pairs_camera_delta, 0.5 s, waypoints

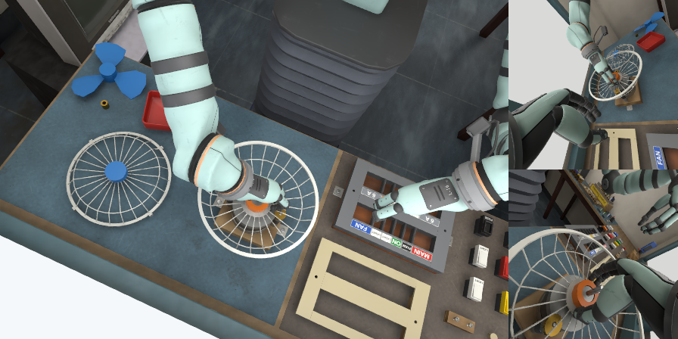R 8 57 652, -12 36 92, 98 20 4, 49, tips 13 9 104, 20 70 105, 5 70 105. L 218 64 555, -12 36 92, 96 -20 20, 21, tips 12 -23 104, 20 -56 106, 5 -56 105. Base. Camera 756, 11 -36 -93

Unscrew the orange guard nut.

R: position x=+1 y=-1 z=-1 rotation rx=-6.6 ry=+22.4 rz=+56.3 grip=+1 thumb thumb_x=+0 thumb_y=+0 thumb_z=+0 index index_x=+0 index_y=+0 index_z=+0 middle middle_x=+0 middle_y=+0 middle_z=+0 | L: position x=+0 y=+0 z=+0 grip=+1 thumb thumb_x=+0 thumb_y=+0 thumb_z=+0 index index_x=+0 index_y=+0 index_z=+0 middle middle_x=+0 middle_y=+0 middle_z=+0 | base forward=+0 left=+0 turn_left=+0.0
